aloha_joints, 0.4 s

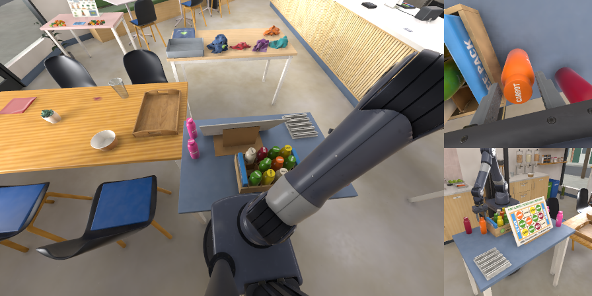R joints 57 34 101 -1 45 -55, 274 -335 979, -1 0 -100, -2 -100 0, 51. Torso joints 590. Base. Head -6 57. Camera 10 145 1602, 54 -6 -84, -11 -99 0
[0.998, 0.602, 1.757, -0.012, 0.785, -0.966, 0.46, 0.590, 0.000, 0.000, 0.000, -0.108, 0.999]

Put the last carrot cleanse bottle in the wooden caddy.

[0.998, 0.601, 1.758, -0.012, 0.786, -0.966, 0.01, 0.590, 0.000, 0.000, 0.000, -0.109, 0.998]
